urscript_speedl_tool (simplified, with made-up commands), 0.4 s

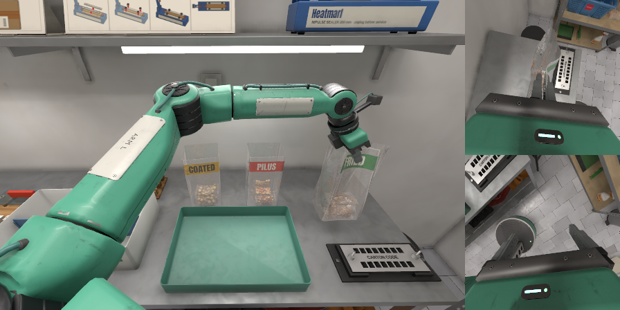R 539 315 -43, 7 99 13, 90 -1 -43, 110. L 367 323 455, 57 82 2, 3 0 -100, 3. Base. Head 26 34. Camera 1441, 0 57 82, 100 0 0

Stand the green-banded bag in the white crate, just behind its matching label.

right: speedl(in_tool([0.000, 0.000, 0.000, 0.00, 0.00, 0.00]), a=5)
right: rq_move(0)
left: speedl(in_tool([-0.112, 0.146, -0.128, 0.00, 0.00, 0.00]), a=5)
left: rq_move(244)
set_base([0.000, 0.000, 0.000])
set_head([0.00, 0.00])
